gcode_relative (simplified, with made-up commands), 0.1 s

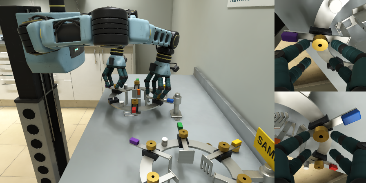R 460 -133 136, -21 -13 -97, 54 -84 0, 33, tips 18 -25 131, 19 25 131, -19 25 131, -19 -25 131. L 279 -29 136, -9 -22 -97, 91 -41 1, 34, tips 18 25 131, 19 -25 131, -19 -25 131, -19 25 131. Base. Camera 408 -861 452, -3 92 -39, 100 3 0

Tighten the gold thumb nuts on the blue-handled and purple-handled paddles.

T1 G91 G1 X3.6 Y-2.3 Z0.2 A0.0 B0.0 C10.8 S33.5
T2 G91 G1 X2.8 Y0.2 Z-0.9 A0.2 B0.5 C12.8 S34.0
